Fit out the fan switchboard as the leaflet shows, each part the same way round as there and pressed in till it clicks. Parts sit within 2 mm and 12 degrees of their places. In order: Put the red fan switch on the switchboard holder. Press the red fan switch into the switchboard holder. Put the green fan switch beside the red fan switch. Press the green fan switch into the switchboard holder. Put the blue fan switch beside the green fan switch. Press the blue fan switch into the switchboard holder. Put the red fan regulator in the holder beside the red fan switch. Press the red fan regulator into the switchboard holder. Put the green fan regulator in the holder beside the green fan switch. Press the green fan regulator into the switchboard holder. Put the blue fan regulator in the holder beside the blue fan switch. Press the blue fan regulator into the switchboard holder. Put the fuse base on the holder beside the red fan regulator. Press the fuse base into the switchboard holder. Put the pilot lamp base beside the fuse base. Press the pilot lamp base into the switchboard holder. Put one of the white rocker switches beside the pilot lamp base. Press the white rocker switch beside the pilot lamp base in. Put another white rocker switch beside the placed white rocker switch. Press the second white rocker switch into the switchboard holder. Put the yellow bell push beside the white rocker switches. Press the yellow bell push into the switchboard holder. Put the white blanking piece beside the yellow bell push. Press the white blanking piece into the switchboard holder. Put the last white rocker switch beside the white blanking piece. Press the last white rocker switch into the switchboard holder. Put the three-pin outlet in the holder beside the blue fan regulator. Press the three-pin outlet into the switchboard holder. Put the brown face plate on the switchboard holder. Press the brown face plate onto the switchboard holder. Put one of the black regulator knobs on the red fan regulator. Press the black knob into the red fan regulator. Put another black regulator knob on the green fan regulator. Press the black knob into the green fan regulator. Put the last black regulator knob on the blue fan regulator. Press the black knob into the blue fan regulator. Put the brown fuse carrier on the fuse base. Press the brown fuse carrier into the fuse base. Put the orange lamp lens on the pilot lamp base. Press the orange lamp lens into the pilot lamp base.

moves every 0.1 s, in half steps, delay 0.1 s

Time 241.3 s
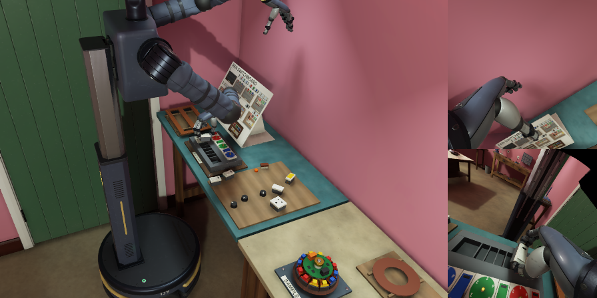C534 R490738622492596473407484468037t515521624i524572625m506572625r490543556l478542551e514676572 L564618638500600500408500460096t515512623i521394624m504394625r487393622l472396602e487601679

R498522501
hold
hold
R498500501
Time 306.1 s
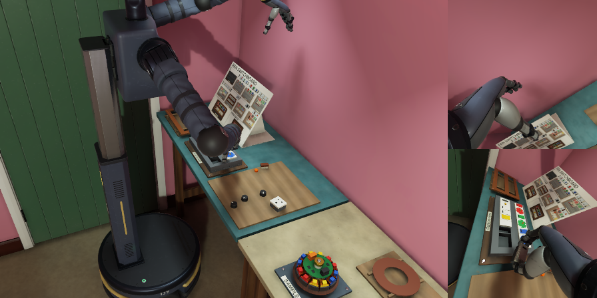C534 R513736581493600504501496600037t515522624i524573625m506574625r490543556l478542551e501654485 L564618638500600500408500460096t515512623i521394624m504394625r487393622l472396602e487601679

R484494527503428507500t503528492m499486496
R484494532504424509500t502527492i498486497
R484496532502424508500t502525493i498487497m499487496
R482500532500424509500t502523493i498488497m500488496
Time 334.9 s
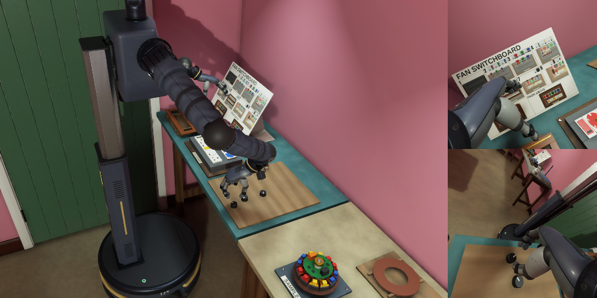C534 R522743527500600500400500506037t515521624i523572626m506572625r490540566l479539560e505648485 L498718679523595481408515463096t515512623i521394624m504394625r487393622l472396602e395702656

L400548550524492529500e453486464
L416534538518494525500e463488471
L437524526513496518500e474490481
L463514515508498512500e486494489
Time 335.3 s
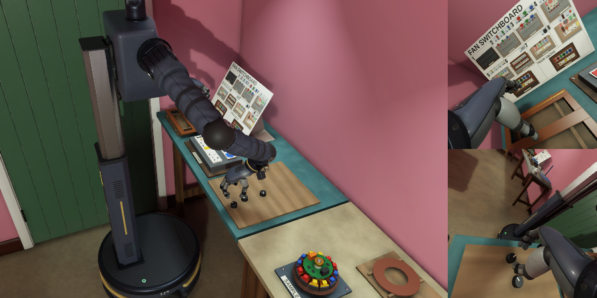C534 R522743527500600500400500506037t515521624i523572626m506572625r490540566l479539560e505648485 L477728689504600497409503459096t515512623i521394624m504394625r487393622l472396602e384699648

L484506507503498507500
hold
L502500499500500500500
hold
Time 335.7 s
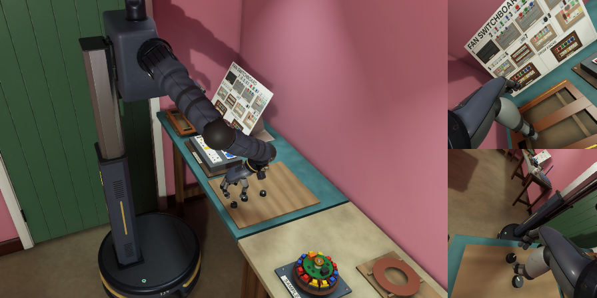C534 R522743527500600500400500506037t515521624i523572626m506572625r490540566l479539560e505648485 L473729691500600500409500458096t515512623i521394624m504394625r487393622l472396602e382698646

hold
Lm500503500
Li498500500m500520498r500513502l500503502
Li496500500m500547483r500540494l502524507
Li495500500m502556459r502561468l506556494
Lm502539454r503551450l507561465
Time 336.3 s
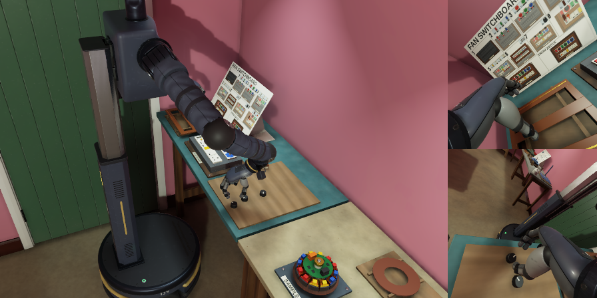C534 R522743527500600500400500506037t515521624i523572626m506572625r490540566l479539560e505648485 L473729691500600500409500458091t515512623i519394624m504418622r487410623l472403606e382698646

Li498500500m502515468r502524453l504538454
Lr501504474l501509465
Lm500500496l500499488
Lt500499500i500502500l501499495
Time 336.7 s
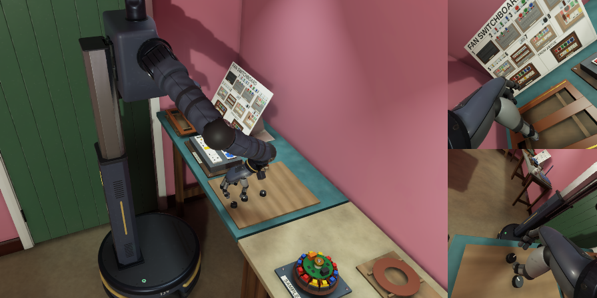C534 R522743527500600500400500506037t515521624i523572626m506572625r490540566l479539560e505648485 L473729691500600500409500458072t515512623i516395624m506456576r490460568l478462565e382698646

L496508500t500490501i500510501m500500499e488494508
L489520496t500487501i500512501e472488520
L483536492t500486499i500515494e455480527
L478550490t500488494i500514488e449474532
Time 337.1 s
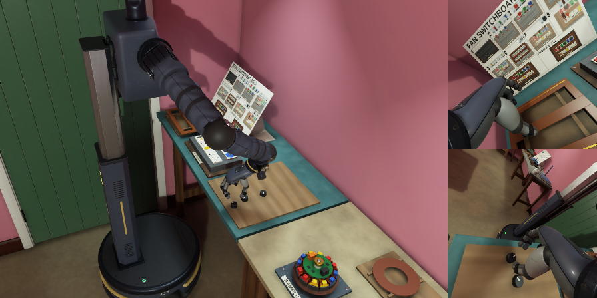C534 R522744527500600500400500506037t515521624i523572626m506572625r490540566l479539560e505648485 L472731690500600500409500458058t515504624i516404625m506456574r490460566l479461560e379697648

L475556489t500487486i500513484e451472531
L474556490t501489485i501511489e464480512
L478548490t501490488i500503494
L485534491t500495494i500503498
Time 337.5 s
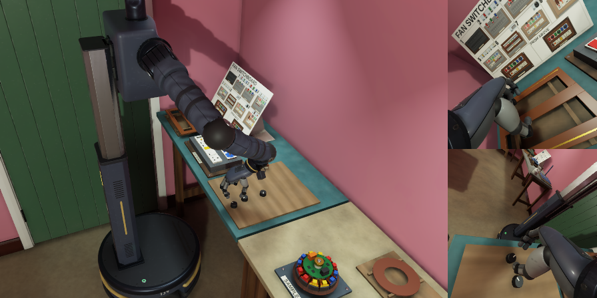C534 R522743527500600500400500506037t515521624i523572626m506572625r490540566l479539560e505648485 L467743688500600500409500458032t516486612i516423609m506456574r490460566l479461560e370692653

L491518495t500496498i500502499
Lt500493498i501507498m500500499r500500499l500499498
Lt500498500i500501500m500501500r500501500l500499500
Lt501493498i501507498m500500498r500500498l500500499
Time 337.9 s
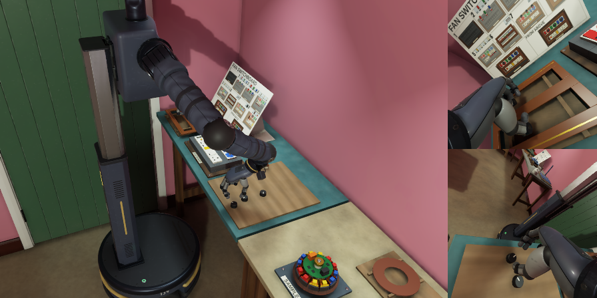C534 R522743527500600500400500506037t515521624i523572626m506572625r490540566l479539560e505648485 L465748687500600500409500458023t516479606i517427607m506456574r490460566l479461560e368691652

L500500500t500503501i500500501m500500501r500500501l500500501
L500512500i500498501
L501528502t500504501m500500501r500500501
L501534502t500501500
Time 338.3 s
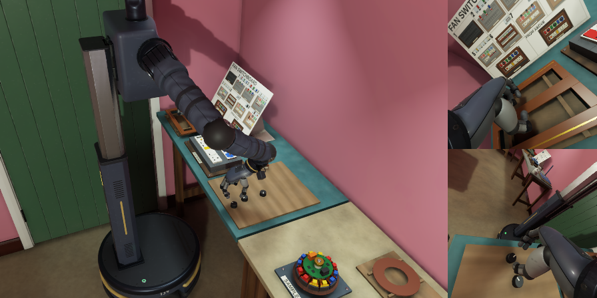C534 R522743527500600500400500506037t515521624i523572626m506572625r490540566l479539560e505648485 L465749687500600500409500458021t516478606i517429607m506457574r490460566l478461560e368691652

L502530499
L502524499
L500516500
L497510499
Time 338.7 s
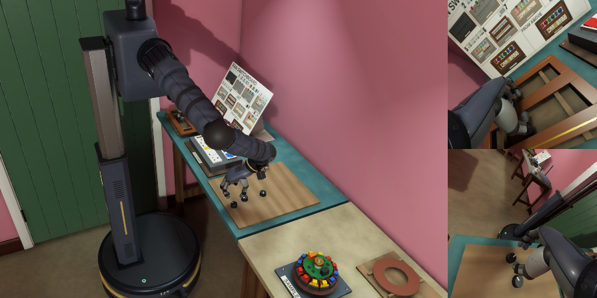C534 R522743527500600500400500506037t515521624i523572626m506572625r490540566l479539560e505648485 L466755687500600500409500458023t517479606i517427608m506457574r490460566l478461560e369692651

hold
L500500500
hold
Lt500499500i500502500
Lt501490500i501510500
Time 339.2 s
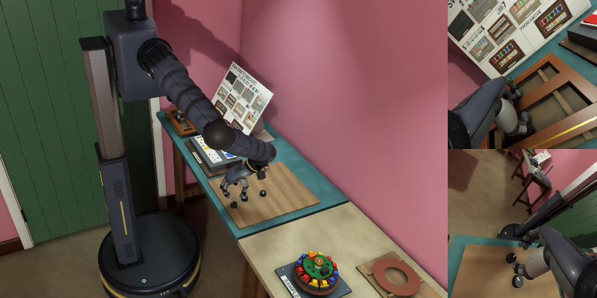C534 R522743527500600500400500506037t515521624i523572626m506572625r490540566l479539560e505648485 L465756687500600500409500458023t517479606i517427608m506457574r490460566l478461560e370692651

Lt501488500i501512500
Li501507500
Lt500497500i500500499
Lt500503499i501503498m500500499r500500499l501500499
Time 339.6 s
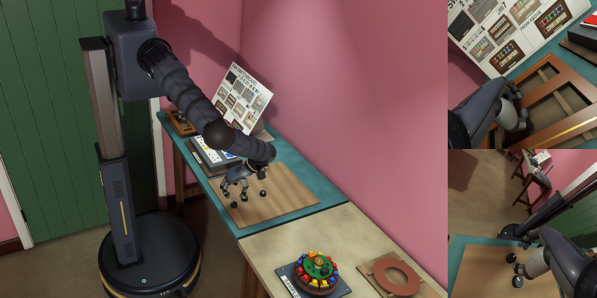C534 R522743527500600500400500506037t515521624i523572626m506572625r490540566l479539560e505648485 L465756687500600500409500458011t517471607i518434609m506457574r490460566l478461560e370692651

Lt500501498i501507497m500500497r500500497l501500497
Lt500498498i501508497
Lt500496498m500500497r500500497l501500497
L500496500t500492497i501508497m500500497r500500497l500500498
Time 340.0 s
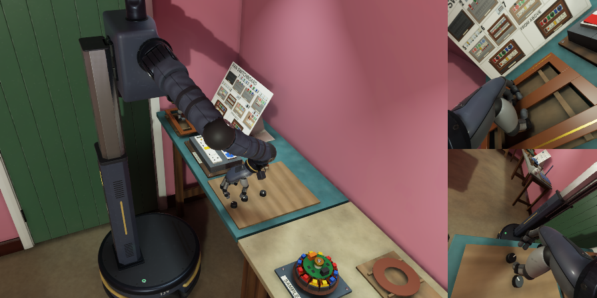C534 R522743527500600500400500506037t515521624i523572626m506572625r490540566l479539560e505648485 L465756687500600500409500458012t517473606i518436607m506457571r490460563l479461557e370692651

L500492500m500500497r500500497l500500498
L500480500m500500497r500500497l500500498
L500468500m500500497r500500497l500499498
L509458485
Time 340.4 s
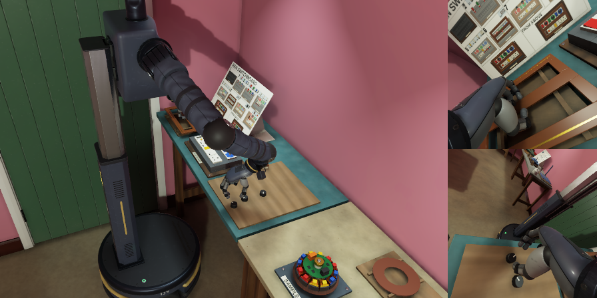C534 R522743527500600500400500506037t515521624i523572626m506572625r490540566l479539560e505648485 L465753687500600500409500458011t517472607i517436608m506457568r490460560l479460554e369692651

L518452463m500500497r500499498l500499498e501500497
L529450443e506504499
L535454433e515508500
L541464426t500494497m500499498r499499499l500499498e522512501
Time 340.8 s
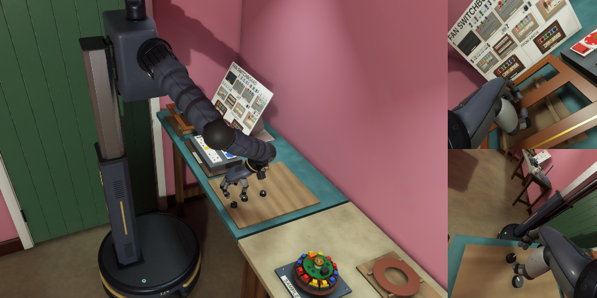C534 R522743527500600500400500506037t515521624i523572626m506572625r490540566l479539560e505648485 L470743678500600500409500458011t517472607i517436608m506457564r490459558l478459552e369692650

L541478422e527514512
L542490419e533518520
L541498417m500499500r500499499e541520508
L543500417e546522505
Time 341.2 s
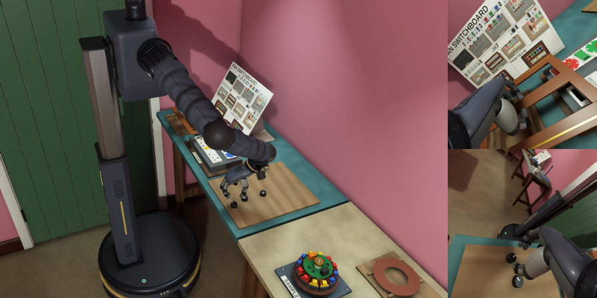C534 R522743527500600500400500506037t515521624i523572626m506572625r490540566l479539560e505648485 L479739661500600500409500458011t517472607i517436608m506456563r490459557l478458551e375695652

L543498417e555522514
L544500418e563522522
L542500419e569520521
L541502417e576518518
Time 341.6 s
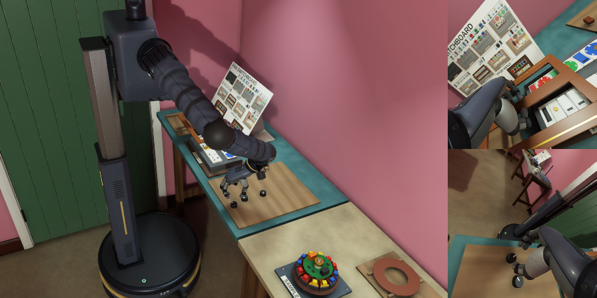C534 R522743527500600500400500506037t515521624i523572626m506572625r490540566l479539560e505648485 L489739643500600500409500458012t517472607i517436608m506455563r490458556l478458551e387700655

L541506417e577516505
L542510419e568512476
L542512419e556508450
L535512431
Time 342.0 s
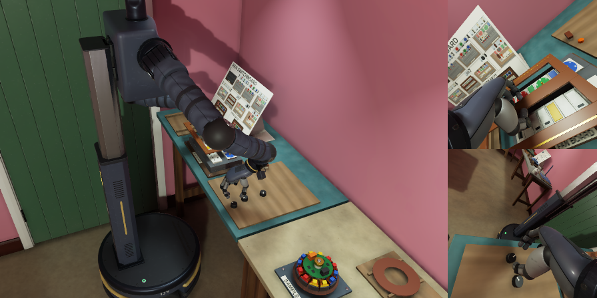C534 R522743527500600500400500506037t515521624i523572626m506572625r490540566l479539560e505648485 L498741625500600500409500458012t517472607i517436608m506455563r490458556l478458551e403703654

L524510452
L514506474
L505502491
hold
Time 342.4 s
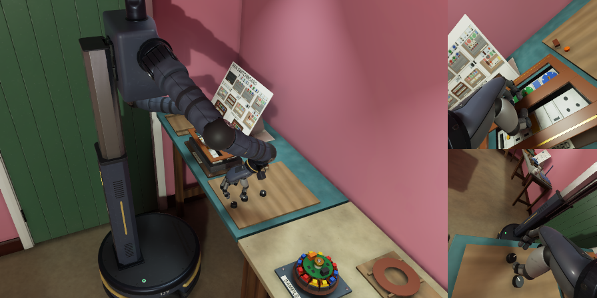C534 R522744526500600500400500506037t515521624i523572626m506572625r490540566l479539560e505648485 L503743616500600500409500458012t517472607i517436608m506455563r490458556l478458551e410704646

hold
L499510503491504500500
L502520505483504501500
L502522505485502507500
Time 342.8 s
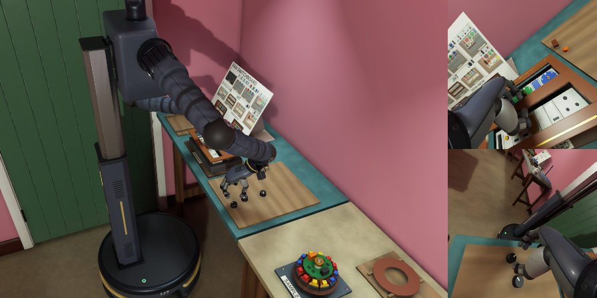C534 R522744526500600500400500506037t515521624i523572626m506572625r490540566l479539560e505648485 L503745616500600496408498460012t517472607i517436608m506455563r490458556l478458551e410704647

L501518502495502509500
L502512495502502508500
L505504491
L502502495503500501500
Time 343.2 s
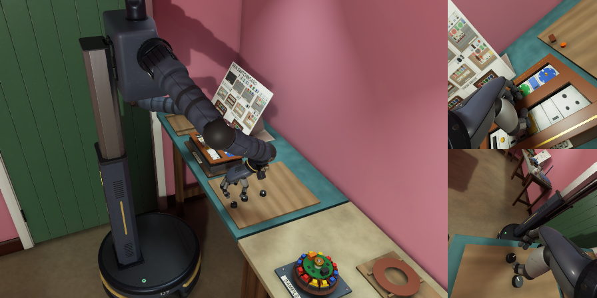C534 R522743527500600500400500506037t515521624i523572626m506572625r490540566l479539560e505648485 L503748616494600492408492461012t518472607i518436608m506455563r490458556l478458551e411704647

L499502498
L497502497
L494502496501500502500
L491502495
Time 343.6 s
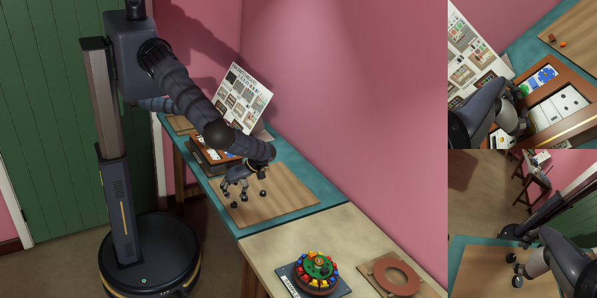C534 R522743527500600500400500506037t515521624i523572626m506572625r490540566l479539560e505648485 L503749615494600493408492461012t518472607i518436608m506455563r490458556l478458551e411704647

L492500497
L495502498502502495500
L495502498503502492500
L497502497505500491500
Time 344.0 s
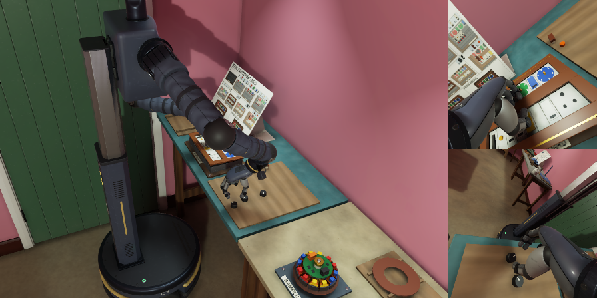C534 R522744527500600500400500506037t515521624i523572626m506572625r490540566l479539560e505648485 L502749615496600495408495461012t518472607i517435608m506455563r490458556l478458551e410704647

L499504498505500491500
hold
L499502498501500497500
hold
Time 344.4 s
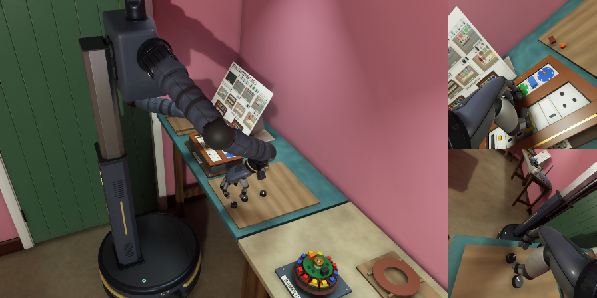C534 R522743527500600500400500506037t515521624i523572626m506572625r490540566l479539560e505648485 L502749615501600497408500460012t517472606i517435609m506455563r490458556l478458551e408704647

hold
Lt500496499i502508497r500499500
L500502500t500499499i501503499
L500500500t500501500i500499500r500501500
L500496500t499503500i499498500r500501500
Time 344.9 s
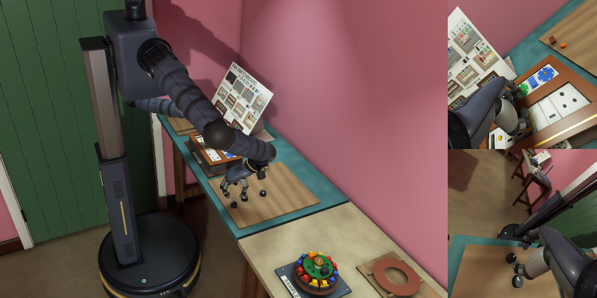C534 R522743527500600500400500506037t515521624i523572626m506572625r490540566l479539560e505648485 L502749615501600497408500460012t518472606i518435609m506455563r490457556l478458551e408704647

L500484500t499504500i499496500
L498474501t499505500i499494500m500500501
L497468503503498501500t500503500i500496499m500501505r500502503l500501501
L495468504506496504500t500501500i500498499m500502507r500501506l501502505e509500496
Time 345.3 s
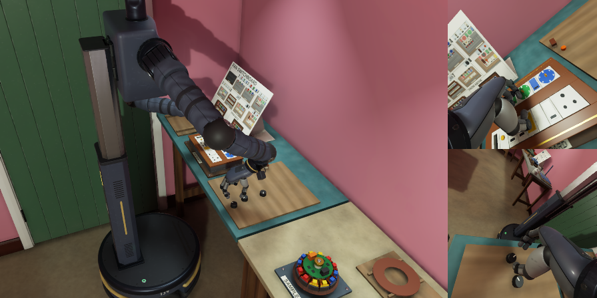C534 R522744527500600500400500506037t515521624i523572626m506572625r490540566l479539560e505648485 L502746615502600497408500460018t517476606i517431609m506455563r490458556l478458551e408704647

L497480503m500502508r500501505l500501504
L499494503503498501500m500500506r500500503l501501506
Lr500500502
Lr500500502l501501504
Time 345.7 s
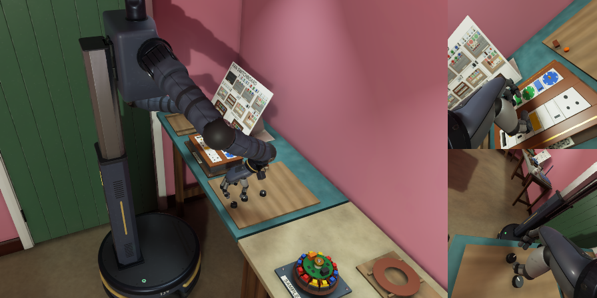C534 R522743527500600500400500506037t515521624i523572626m506572625r490540566l479539560e505648485 L502742616500600500409500458019t517477606i517429608m506457572r490460562l478460555e409704646

Lm500500501r500500502l500500501
Lt513493503i500493503m500500507r500500502
Lt536476501i500469509m498490532r499500518l500501504
Lt548457490i502442499m497447551r496475549l497494529
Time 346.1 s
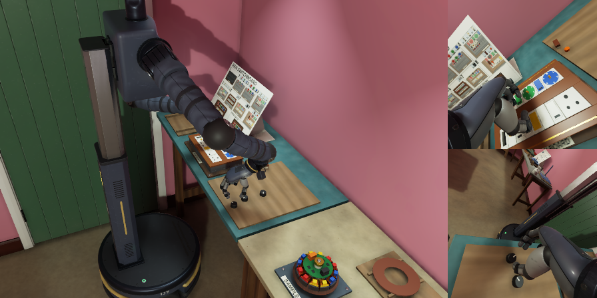C534 R522743527500600500400500506037t515521624i523572626m506572625r490540566l479539560e505648485 L501742616500600500409500458018t519476607i517428609m506456575r490460564l479461558e409704646

Lt537443475i506441487m498403529r491424549l488461545
Lt507442466i508464484m500403494r493402518l478424525
Lt490459473i508484488r496424487l483425498
Lt489481488i505496496m501489492r500468482l495459486
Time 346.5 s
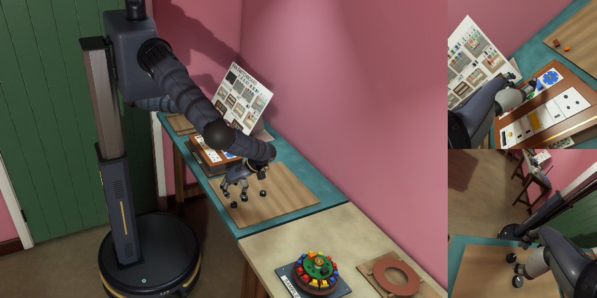C534 R522743527500600500400500506037t515521624i523572626m506572625r490540566l479539560e505648485 L502742616500600500409500458037t571417587i522363603m503367619r482392621l464425605e409704646

Lt495497500i499509509m500509507r501492492l500490493
Lt497515511i491538525m499547520r501519511l500506504
Lt488529514i490570527m500588499r504570513l506537514
Lt476541508i495578514m502587466r507595479l515571495
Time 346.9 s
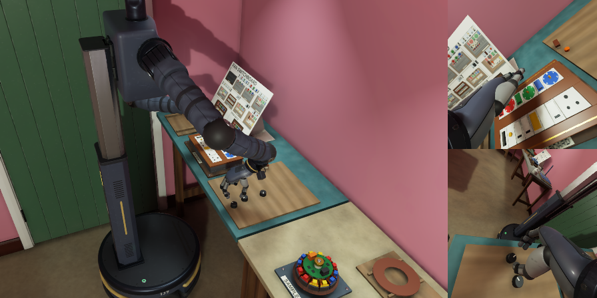C534 R522743527500600500400500506037t515521624i523572626m506572625r490540566l479539560e505648485 L502742616500600500409500458017t558401580i522372611m504367618r483364606l459384592e409704646

Lt469542496i500555501m503555453r506573453l517568466
Lt477530493i501525497m502517468r504530453l506539457
Lt486515494i500505499r501504478l504509473
Lt495505498m500501494r500500492l504500494
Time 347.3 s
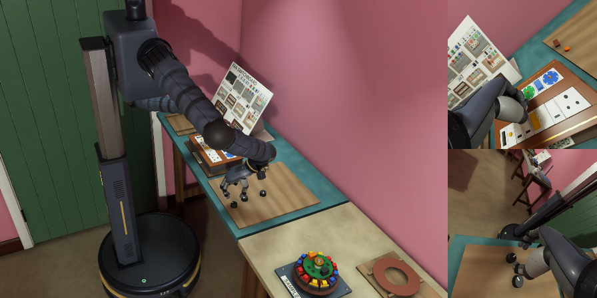C534 R522743527500600500400500506037t515521624i523572626m506572625r490540566l479539560e505648485 L502742616500600500409500458000t528449584i517448626m506456581r490460574l475462569e409704646

Lt498502499i500502500m500500496l501499497
L500510500t498502499i500503499r500500499l501499498
L500522500t498502499i501504499
L500524500
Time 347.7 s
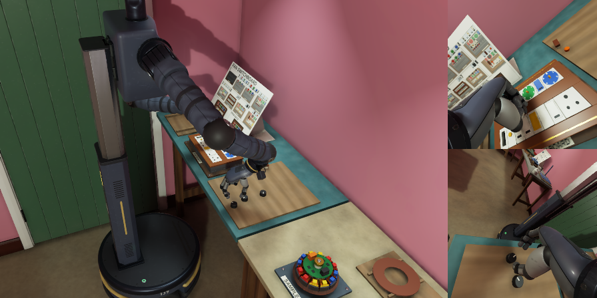C534 R522743527500600500400500506037t515521624i523572626m506572625r490540566l479539560e505648485 L502743616500600500409500458000t522454581i517450625m506456575r490460566l478461560e409704646

L500522500
L498524501
L497530499
L495530498i499497501
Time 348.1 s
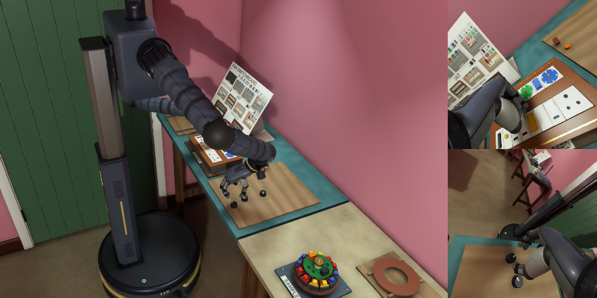C534 R522743527500600500400500506037t515521624i523572626m506572625r490540566l479539560e505648485 L502745616502600500409501458000t521456581i518455624m506456575r490460566l478461560e409703646

hold
Li499495502
Li499494502
R503504501 L491524495
R504522500 L491508495
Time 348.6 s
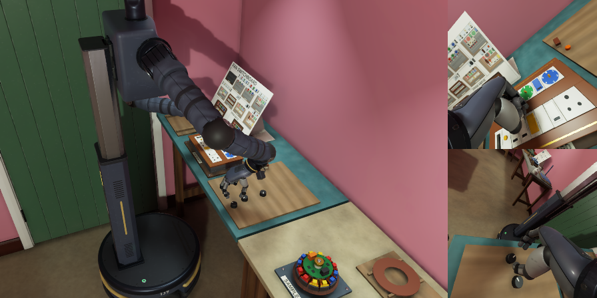C534 R522743527500600500400500506037t515521624i523572626m506572625r490540566l479539560e505648485 L503746616502600500409502458000t521456580i518456623m506456575r490460566l478461560e409704646

R504540500 L494488496i499494502
R502544499 L497466499i499494502
R500536500 L499448507i499498501
R498526501 L500450544500498500500i500501500e505500524
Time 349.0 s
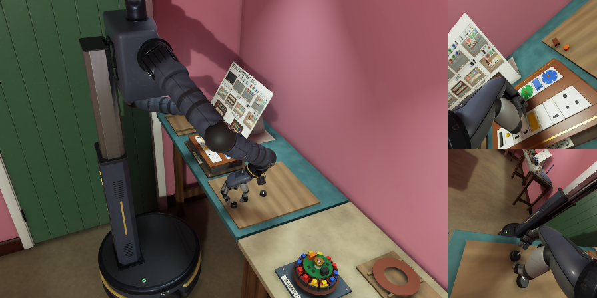C534 R523750527500600500400500506037t515521624i523572626m506572625r490540566l479539560e506652487 L502742616500600500409500458000t521456581i517450625m506456575r490460566l478461560e409704645

R499518503 L504458582i501503499e510500566
L506462605500496500500e517496600
L509462617500494500500e513490602
L508460619e503486584
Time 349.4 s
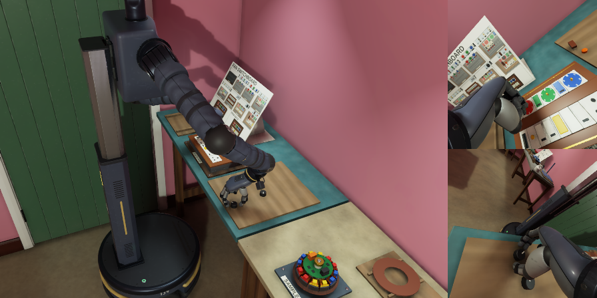C534 R522755527500600500400500506037t515521624i523572626m506572625r490540566l479539560e506655489 L502733631500600500410500457000t521456581i518453624m506456575r490460566l478461560e411703658

R499500498502500499500 L505458617500496500500e497484572
L506458614500494500500e498480567
L507458616
L507458618500496500500
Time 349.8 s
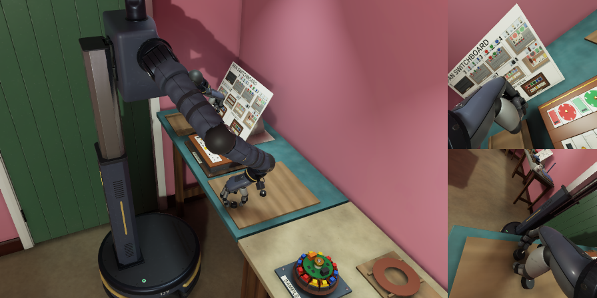C534 R522755527500600500400500506037t515521624i523572626m506572625r490540566l479539560e506655489 L504724656500600500412500453000t521456580i518454624m506456575r490460566l478461560e410700675

L508462613500494500500
L506470590
L503478560
L501488530
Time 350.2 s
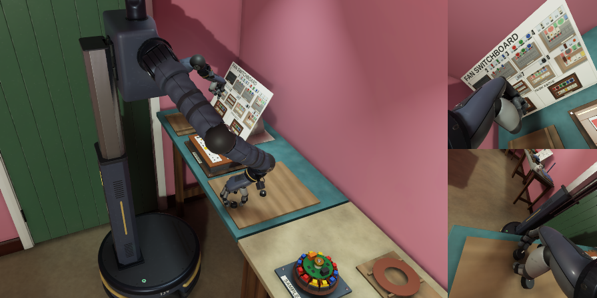C534 R523755527500600500400500506037t515521624i523572626m506572625r490540566l479539560e506655489 L505716680500600500413500451000t521456580i518454624m506456575r490460566l478461560e410695687

hold
hold
L500500500500498500500
L500500500
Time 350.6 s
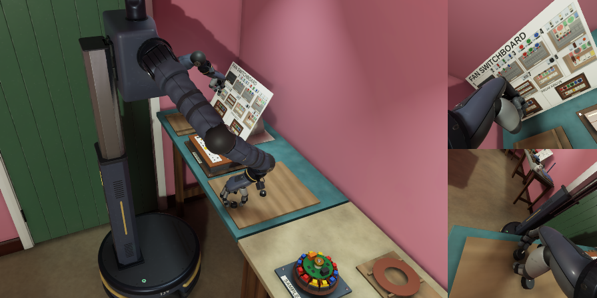C534 R523755527500600500400500506037t515521624i523572626m506572625r490540566l479539560e506655489 L505714684500600500413500451000t521456580i518454624m506456575r490460566l478461560e410693690

Rt500503500i500495500m500496500
Rt500511500i500488500m500488500
hold
Rt500509500i500494500m500495500
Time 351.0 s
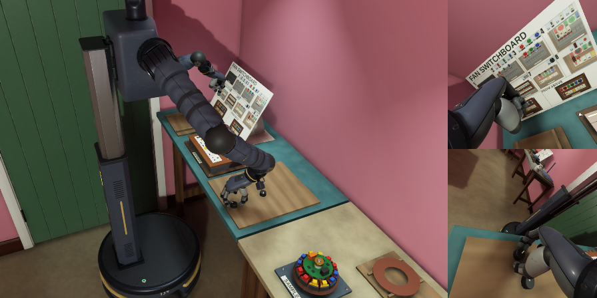C534 R523755527500600500400500506028t515524624i524567626m506568625r490540566l479539560e506655489 L505714684500600500414500450000t521456580i518454624m506456575r490460566l478461560e410694689

Rt500500499i500498499m500499499
Rt501505498i499497498m500497498r500500499l500500499
Rt501509497i499495498m500495498r500500497l500500497
Rt501511497l501500497
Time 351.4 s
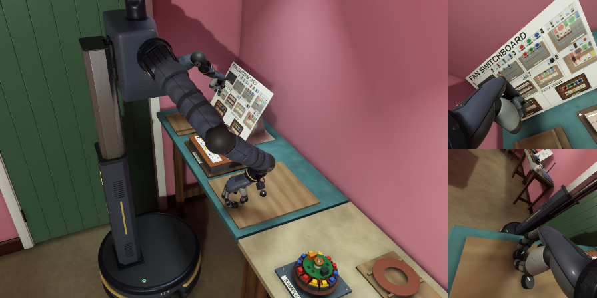C534 R523755527500600500400500506021t515527624i524562625m507563625r490540566l479539559e506655489 L505714684500600500414500450000t521456580i518454624m506456575r490460566l478461560e410694689

R500498500i500495499r500500497
R500484500i499494499m499495498r500500497l501501498
R500468500l500500498
R500452500r500500497l500500498
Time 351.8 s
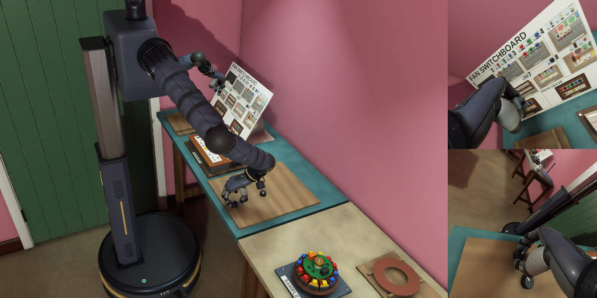C534 R523753527500600500400500506019t515529624i524562625m507563625r490540562l479539556e506654489 L505714684500600500414500450000t521456580i518454624m506456575r490460566l478461560e410694689

R498442505500504500500r500500497l500500498
R492446536500524500500
R486456575501546502500r500501497l500501498e501482493
R482468600501560502500
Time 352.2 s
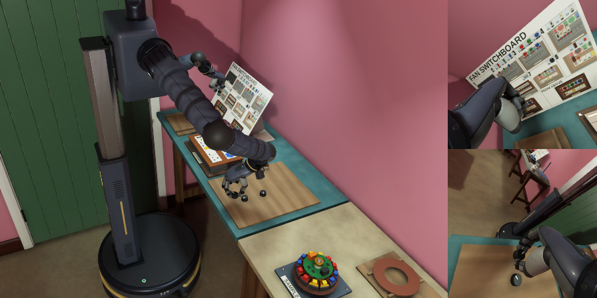C534 R522742530501600500401501513019t515528624i523562626m506563625r490540559l479540553e505648485 L505714683500600500414500450000t521456580i518454624m506456575r490460566l478461560e410694689

R481478612500566500500
R479488617500568500500t500510498r499501499l500501499 L500500500
R478496620500568500500
R479500622502570499500
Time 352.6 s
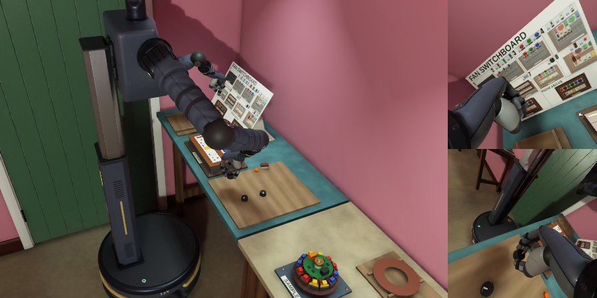C534 R518737553500600499418501557019t515528624i523562626m506563625r490541557l479541552e505649485 L505714684500600500414500450000t521456580i518454624m506456575r490460566l478461560e410694689

R478500620502570499500r500502499l500501499
R479500617502568499500
R479500617502564499500e498558534
R477500618502564499500e474588545
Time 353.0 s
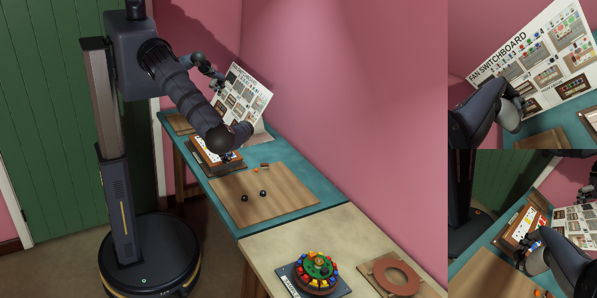C534 R513737579500600499457501590019t515528624i523562626m506563625r490543556l478542551e506656490 L505714683500600500414500450000t521456580i518454624m506456575r490460566l478461560e410694689

R476500621502568499500e458608557
R479500622501570497500e446614575
R481500623501570497500
R480502621501570497500
